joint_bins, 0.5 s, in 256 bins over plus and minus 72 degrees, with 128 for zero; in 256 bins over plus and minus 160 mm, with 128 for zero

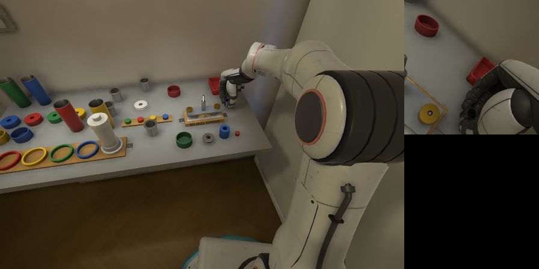R joints -5 16 98 12 37 -44, 700 118 22, 1 0 -100, 91 41 1, 14, tips 22 47 177, 33 85 178, 9 82 178, -14 61 80, -31 59 72. Torso joints 291. Base. Camera 20 164 556, 66 7 -74, 10 -100 0

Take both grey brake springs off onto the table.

128 128 128 128 128 128 32 128 120 130 129 132 129 128 134 130 128 128 128 128 128 128 128 128 128 128
